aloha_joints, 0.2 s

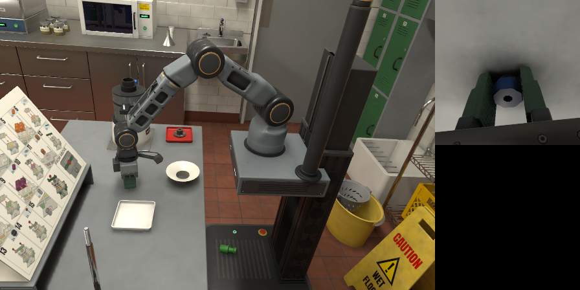R joints -16 50 91 0 40 0, 545 135 836, 0 0 -100, -26 97 0, 29. Torso joints 521. Base. Camera 356 991 1555, -10 -84 -54, -99 6 9
[-0.271, 0.866, 1.586, 0.003, 0.692, 0.005, 0.30, 0.521, 0.000, 0.000, 0.000]

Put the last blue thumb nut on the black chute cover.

[-0.268, 0.840, 1.595, 0.003, 0.709, -0.006, 0.00, 0.521, 0.000, 0.000, 0.000]
